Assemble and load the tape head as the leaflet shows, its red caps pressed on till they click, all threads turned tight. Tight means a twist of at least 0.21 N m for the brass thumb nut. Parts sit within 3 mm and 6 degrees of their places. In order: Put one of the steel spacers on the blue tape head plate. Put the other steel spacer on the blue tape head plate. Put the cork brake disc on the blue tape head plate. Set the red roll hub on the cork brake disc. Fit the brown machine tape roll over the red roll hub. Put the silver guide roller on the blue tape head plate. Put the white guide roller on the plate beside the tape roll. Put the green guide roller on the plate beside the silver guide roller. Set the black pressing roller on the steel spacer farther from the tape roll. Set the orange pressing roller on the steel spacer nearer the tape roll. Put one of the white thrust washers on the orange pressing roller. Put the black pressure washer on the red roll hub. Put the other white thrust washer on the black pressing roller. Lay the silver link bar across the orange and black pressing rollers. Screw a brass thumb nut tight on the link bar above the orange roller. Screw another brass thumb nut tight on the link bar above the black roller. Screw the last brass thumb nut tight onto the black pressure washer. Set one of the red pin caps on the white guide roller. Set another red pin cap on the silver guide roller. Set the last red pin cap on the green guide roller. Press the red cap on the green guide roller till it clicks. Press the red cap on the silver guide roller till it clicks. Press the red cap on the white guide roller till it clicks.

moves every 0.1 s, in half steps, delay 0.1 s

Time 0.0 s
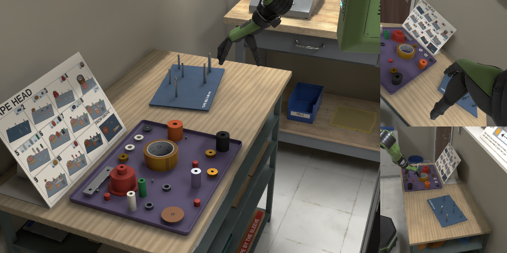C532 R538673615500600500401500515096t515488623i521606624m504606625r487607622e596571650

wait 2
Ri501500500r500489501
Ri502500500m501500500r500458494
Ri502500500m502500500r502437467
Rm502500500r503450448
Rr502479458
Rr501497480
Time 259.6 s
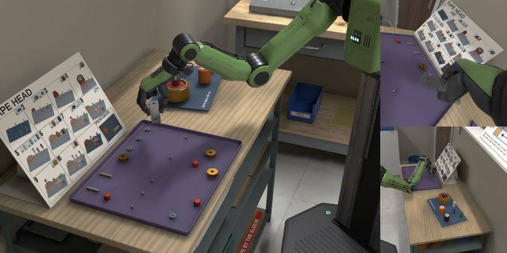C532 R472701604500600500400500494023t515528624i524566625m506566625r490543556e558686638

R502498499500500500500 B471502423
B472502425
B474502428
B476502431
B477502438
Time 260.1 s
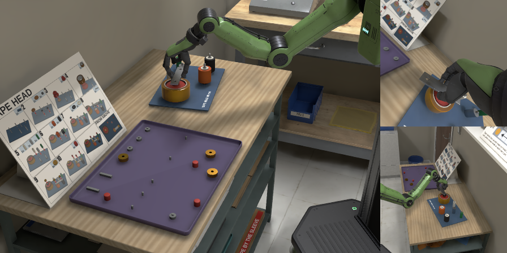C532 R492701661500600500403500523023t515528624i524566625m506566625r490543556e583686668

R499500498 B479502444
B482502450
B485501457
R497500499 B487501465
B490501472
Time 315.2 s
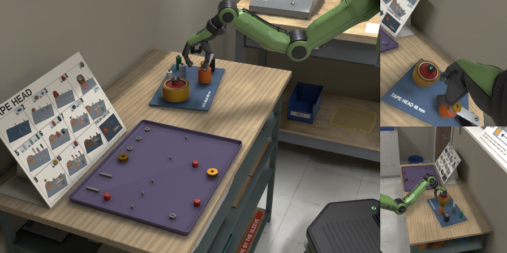C532 R505699669501600500403501524038t515520624i524574626m506574625r490540566e594684669

B500500518
B500500531
R500500496 B500500543
B500500553
R499500498 B500500562
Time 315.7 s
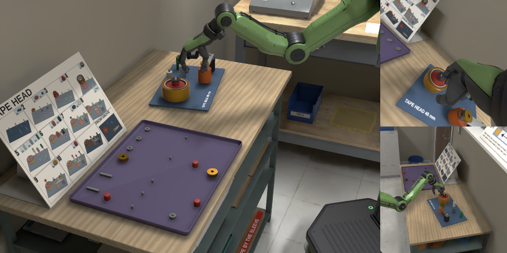C532 R500699646501600500401501512038t515520624i524574626m506574625r490540566e588684658

R499500498 B500500569
B500500574
B500500577
B500500577
B500500576
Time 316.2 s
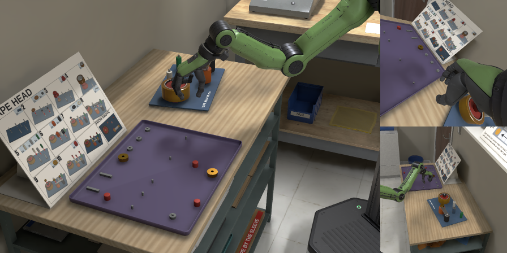C532 R499699601501600500401501487038t515520624i524574626m506574625r490540566e581684631

B500500572
B500500566
B500500557
B500500548
R501500502 B500500537
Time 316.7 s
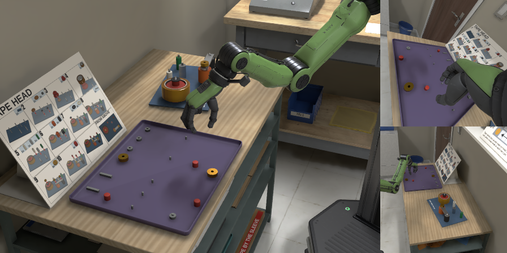C532 R509699557501600500407501463038t515520624i524574626m506574625r490540566e581684607

B500500525
R499500503 B500500512
hold
hold
hold
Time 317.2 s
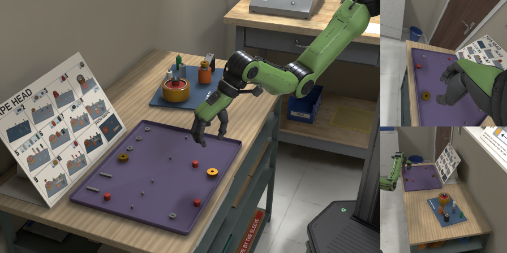C532 R513699546500600501409501457038t515520624i524574626m506574625r490540566e581684603

hold
R500510496
R502522493500498500500
R503540492500496500500
R503554492500496500500
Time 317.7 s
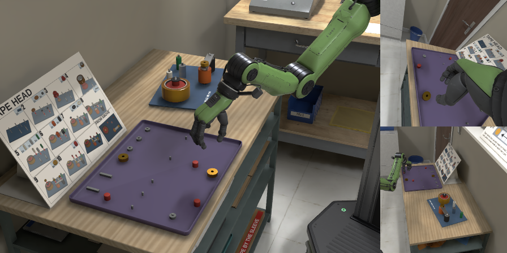C532 R513702545500600500410501457038t515520624i524574626m506574625r490540566e583685603

R502570493500496500500
R500580496
R501574497498498501500
R502558499
R500538500499498503500
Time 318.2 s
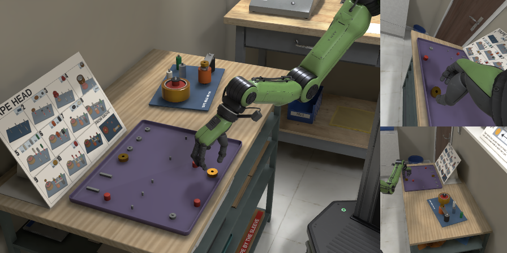C532 R513721544500600500411500454038t515520624i524574626m506574625r490540566e587690605

R500526500
R500514500
R500508500
R500502500
hold
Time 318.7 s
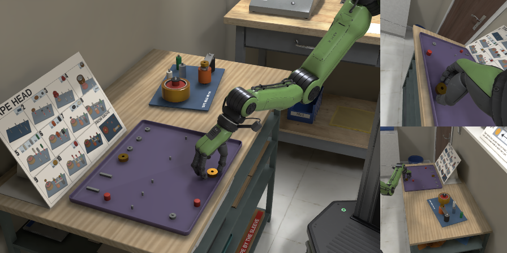C532 R513727544500600500412500453038t515520624i524574626m506574625r490540566e588691606

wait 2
Rt500503500i500495500m500496500
Rt500504500m500495500
Rt500504500i500494500m500495500
Rt500499500i500494500m500495500
Ri500494500m500495500
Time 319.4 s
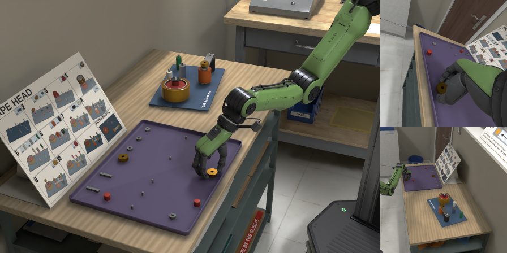C532 R513726544500600500412500453029t515524624i524568626m506568625r490540566e588691606

Ri499499500m500495500
Rm500495500
Rm500494500
Rt500504500i500497499m500499499
Rt501509499i500494499m500498498r500500498
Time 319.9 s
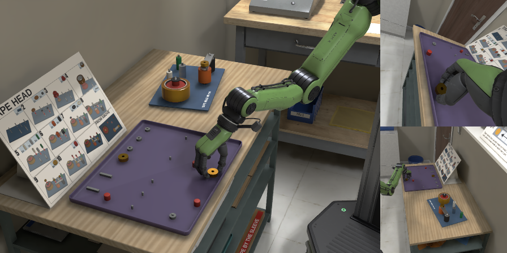C532 R513726544500600500412500453028t515520624i523566626m506561626r490540566e588691606

Ri500495499r500500497
Rr500500497
Rt500508499i499495499m500497499r500500497
Rt500510498m500496499r500500497
Rr500500497
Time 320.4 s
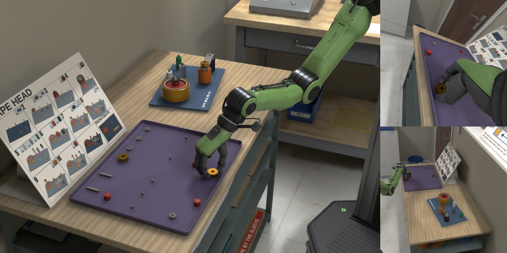C532 R513726544500600500412500453026t515523624i524564626m506562625r490540562e588691606

R500498500t501511498i499493498m500494498r500500497
R500490500t502511498r500501497
R500480500
R500464500500502500500
R500452500m499495498r500501499
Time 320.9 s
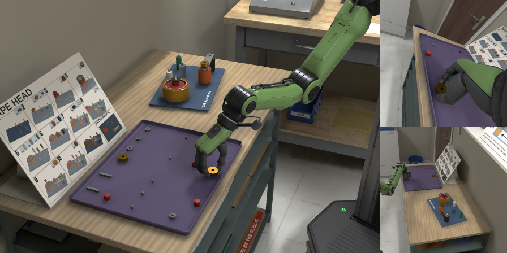C532 R513724544500600500411500454025t515523624i524563626m507562625r490541558e587690606

R500434504500504500500t501513497i499493498
R496422512502506499500t501514497i499492498m499494498r500501499
R489414526502512499500t501516497i499491498m500493498r500501499
R482418542500518500500
R474440560500524500500i498491497
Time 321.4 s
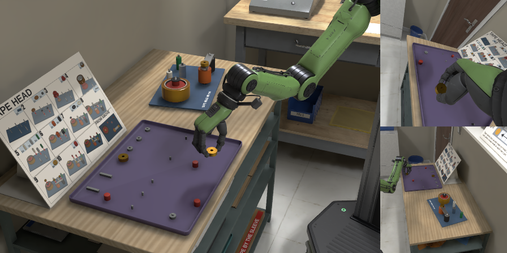C532 R512704548500600500408500460024t515523624i525563626m506562626r490543556e581685606

R469464575500528500500t502515496
R471484572500528500500
R475498562502524499500
R482504546502518499500
R487506533500514500500
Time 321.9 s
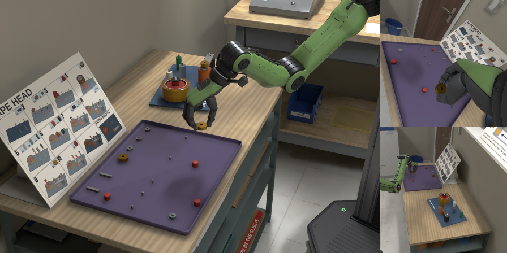C532 R505698565500600500402500482024t515523624i524563626m506561626r490543556e576684615

R492504523500508500500
R494504513500504500500
hold
hold
hold
